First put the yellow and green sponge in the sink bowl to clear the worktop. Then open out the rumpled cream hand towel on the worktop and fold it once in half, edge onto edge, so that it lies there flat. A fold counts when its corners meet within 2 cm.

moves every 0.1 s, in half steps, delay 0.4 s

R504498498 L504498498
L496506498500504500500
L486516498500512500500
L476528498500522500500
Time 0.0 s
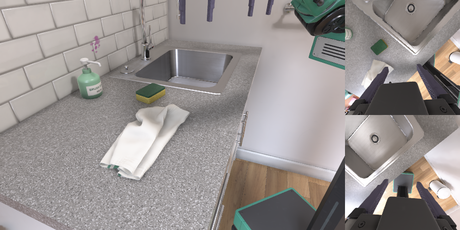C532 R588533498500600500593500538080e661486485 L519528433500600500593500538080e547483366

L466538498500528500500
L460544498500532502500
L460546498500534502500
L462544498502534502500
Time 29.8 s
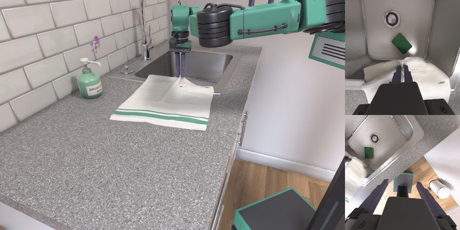C532 R588533498500600500593500538080e661486485 L508588473500600500597500474007e528525401

hold
hold
L502496500500500500529
hold
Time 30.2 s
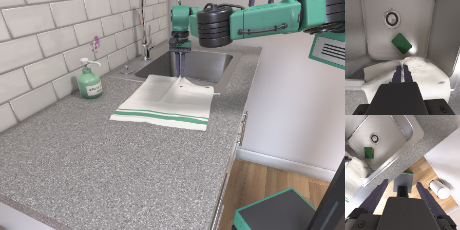C532 R588533498500600500593500538080e661486485 L507588473500600500597500474007e528525401

L504494498
L504490498
L502468498
L500450492500498500500
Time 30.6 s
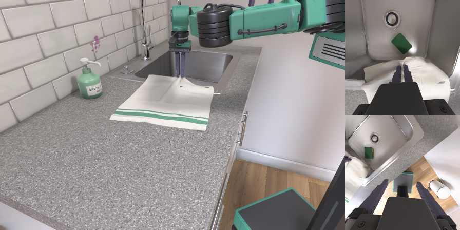C532 R588533498500600500593500538080e661486485 L507588473500600500597500474013e528525401

L498454476500488500500
L494468458500476500500
L490482444500468500500
L488496436500466500500
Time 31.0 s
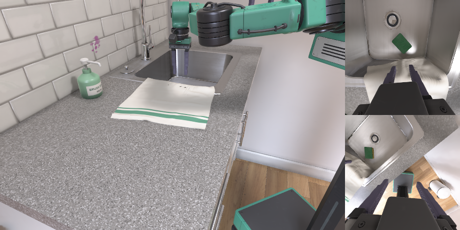C532 R588533498500600500593500538080e661486485 L507583473500600500597500475036e528524400

L486500434498464500500
L488500434498462498500
L488500434500464500500
L488502436500464500500
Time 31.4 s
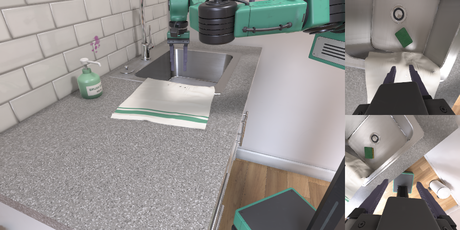C532 R589533498500600500593500538080e661486485 L505578463500600500600500494036e528521393

L488502434500464500500
L486500434500464500500
L486500434498464500500
L488500434500464498500
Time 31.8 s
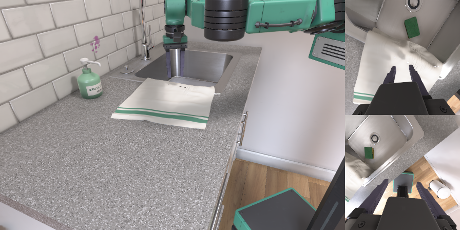C532 R588533498500600500593500538080e661486485 L502578448500600500598500522036e530516380

L486500434500464500500e520488464
L488502434500464500500
L488502434500464500500
L486500434498464500500
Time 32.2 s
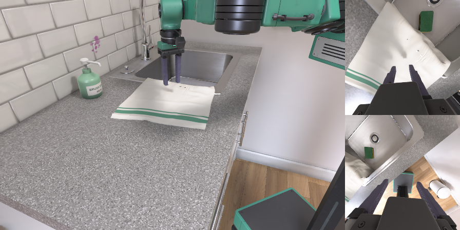C532 R588533498500600500593500538080e661486485 L498579434500600500588500548036e534511370

L486500436498462500500
L486500434500462500500
L486500434500464500500
L488502434500464500500
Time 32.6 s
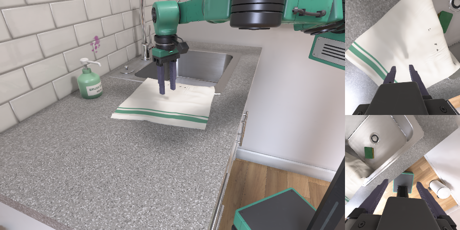C532 R588533498500600500593500538080e661486485 L495580419500600501571499570036e540507361

L488500436500464500500
L488500440498466500500
L490500450498474500500
L494500464500480500500
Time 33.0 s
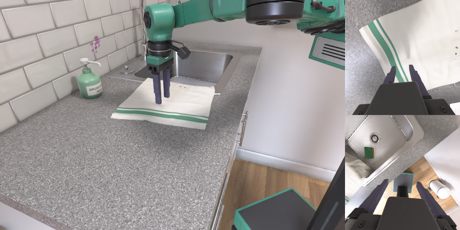C532 R588533498500600500593500538080e661486485 L491580405500600501548499588036e545504356

L498498480
hold
hold
hold
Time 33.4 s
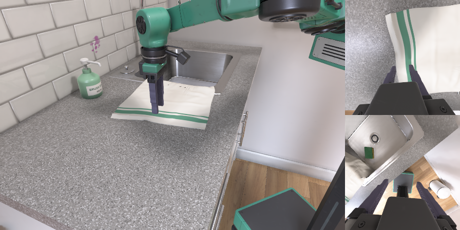C532 R589533498500600500593500538080e661486485 L489581393501600500527499596036e548502353

hold
L502518500
L500534500
L500532500
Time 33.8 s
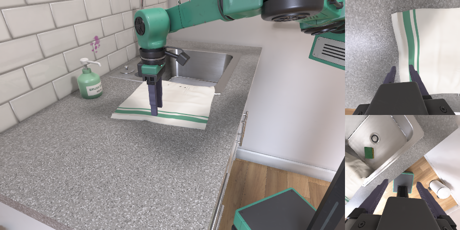C532 R589533498500600500593500538080e661486485 L488581392501600501524499597036e549502352

L500524500
L502518502
L504512506
L506506522500502502500e490514506
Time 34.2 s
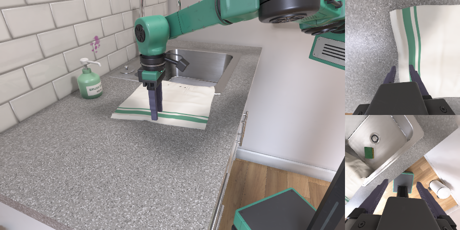C532 R589533498500600500593500538080e661486485 L488586392501600501524499597036e548502353

L506500542
L506500554500504500500
L508500558500506500500
L508500552500506500500
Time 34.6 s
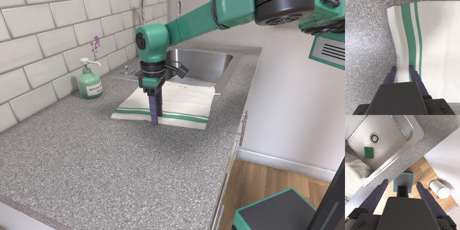C532 R589533498500600500593500538080e661486485 L488590393500600500524499597036e546503354

L508500542
L506500522
L504500506
hold
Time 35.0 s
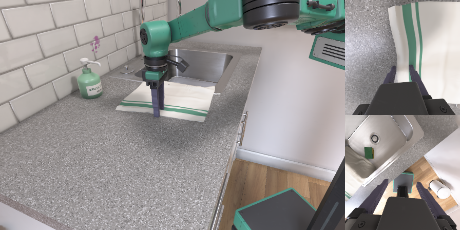C532 R588533498500600500593500538080e661486485 L489590405500600501528499596036e543506357

hold
hold
L498502474
L492502448500500502500
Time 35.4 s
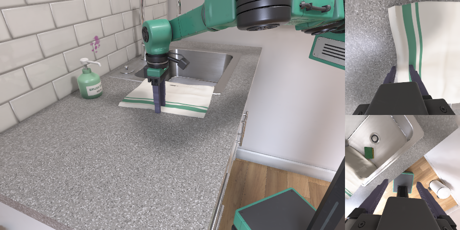C532 R589533498500600500593500538080e661486485 L489590409500600501529499596036e541507359

L488502426
L484502414500498502500
L482502410500498504500
L484502408500498504500
L484502410
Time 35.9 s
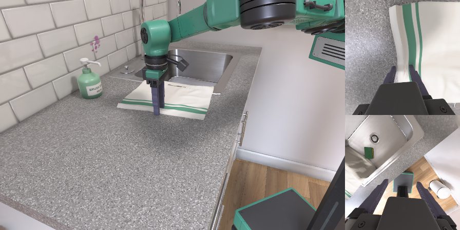C532 R589533498500600500593500538080e661486485 L488590405500600501529499596036e543506358

L484502410498498504500e516502484
L484502410498498504500e516506484
L484502408500498504500
L484502408
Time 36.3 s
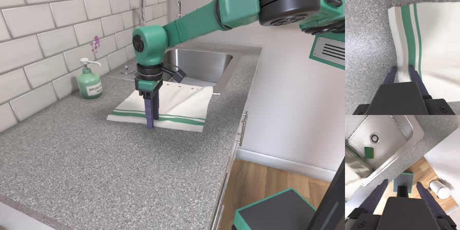C532 R589533498500600500593500538080e661486485 L485590386498600502527499596036e548503352

L484502408498498504500
L484502410498498504500
L484502408498498504500
L484502410
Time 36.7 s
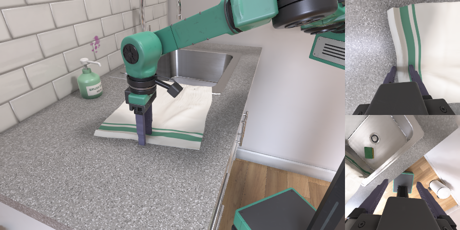C532 R589533498500600500593500538080e661486485 L481590368495600503526498596036e552504349

L484502412498498504500
L486502426
L490502442
L496502466498500502500
